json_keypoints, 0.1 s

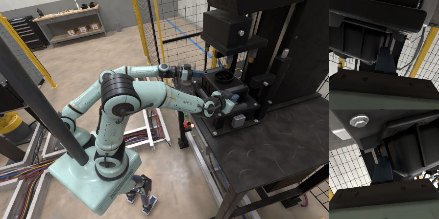R 420 -541 160, 86 -36 -35, 43 89 14, 0. L 564 -342 158, 45 -87 -20, 88 47 -6, 0. Camera -156 -587 628, 57 45 -69, 50 -85 -14
{"right": {"points": [317.0, -497.7, 202.1, 416.1, -550.2, 158.2, 424.7, -532.4, 160.9]}, "left": {"points": [510.3, -237.8, 182.8, 572.6, -337.7, 157.9, 555.0, -347.1, 159.1]}}

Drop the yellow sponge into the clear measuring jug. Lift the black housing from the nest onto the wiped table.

{"right": {"points": [324.0, -490.8, 201.7, 424.5, -540.7, 158.1, 432.7, -522.7, 160.9]}, "left": {"points": [505.3, -244.8, 182.6, 565.3, -346.2, 157.8, 547.5, -355.1, 159.1]}}
